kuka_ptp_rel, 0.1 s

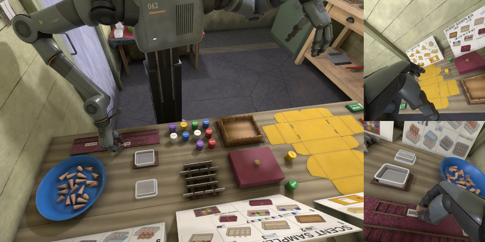R joints -36 76 -30 122 1 -32 104, 302 -338 841, -9 34 -94, 86 -44 -24, 2, tips 16 32 124, 24 58 126, 6 44 74, -13 40 66. L joints -25 60 57 126 -107 92 -167, 371 420 1226, 1 0 -100, -98 -17 -1, 96, tips 17 13 122, 29 -106 123, 6 -107 125, -18 -107 121. Torso joints 788. Base. Camera 796 -207 1551, -59 21 -78, 35 94 -1

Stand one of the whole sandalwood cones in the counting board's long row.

R: PTP_REL {A1 0.14, A2 -0.03, A3 -0.10, A4 -0.04, A5 0.07, A6 -0.04, A7 -0.05}
R: GRIP(0.4)
R: SET_middle({middle_x 0.0, middle_y 0.0, middle_z -1.0})
R: SET_ring({ring_x 0.0, ring_y 0.0, ring_z -1.0})
L: PTP_REL {A1 0.02, A2 0.04, A3 -0.05, A4 -0.03, A5 -0.01, A6 -0.02, A7 0.02}
